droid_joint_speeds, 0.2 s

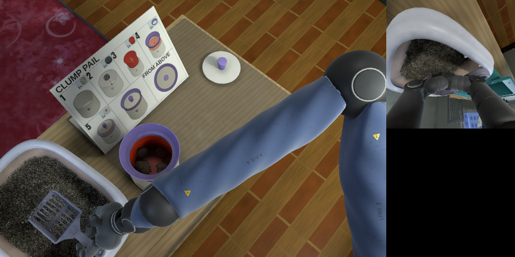R joints 125 28 -118 122 -36 -4 48, 719 102 180, 36 50 -79, -76 65 7, 0, tips 0 -2 164, 15 -26 119, -15 32 179. Torso joints 532. Base. Camera 444 -28 1173, 30 -26 -92, -65 -76 0

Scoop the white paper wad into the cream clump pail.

[-0.04, -0.52, 0.17, -0.16, -0.08, 0.01, 0.45, 1.00, 0.000, 0.000, 0.000, 0.000, 0.000, 0.000, 0.000, 0.000, 0.000, -0.003, -0.001, -0.002, 0.01]
